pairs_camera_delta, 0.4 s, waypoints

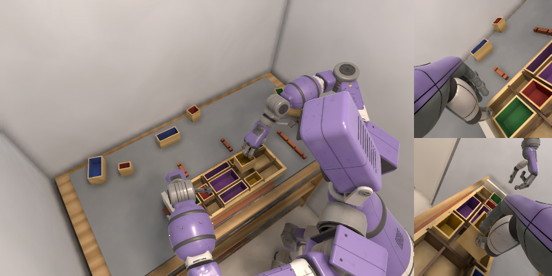R 183 64 1127, -10 66 74, -71 48 -52, 0, tips 17 44 121, 21 59 125, 4 56 122, -10 40 66. L -91 187 997, 0 59 81, 32 77 -55, 20, tips 14 -29 124, 21 -66 126, 4 -62 126, -10 -40 66. Base. Camera 1104, 0 -58 -81

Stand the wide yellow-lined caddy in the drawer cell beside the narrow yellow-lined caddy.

R: position x=+3 y=+8 z=+1 rotation rx=-0.5 ry=-0.4 rz=-0.3 thumb thumb_x=+2 thumb_y=+14 thumb_z=-7 index index_x=-1 index_y=-9 index_z=-3 middle middle_x=+0 middle_y=-6 middle_z=-3 ring ring_x=+0 ring_y=+0 ring_z=+0 | L: position x=+0 y=+0 z=+0 grip=-1 thumb thumb_x=+0 thumb_y=+0 thumb_z=+0 ring ring_x=+0 ring_y=+0 ring_z=+0 | base forward=+0 left=+0 turn_left=+0.0
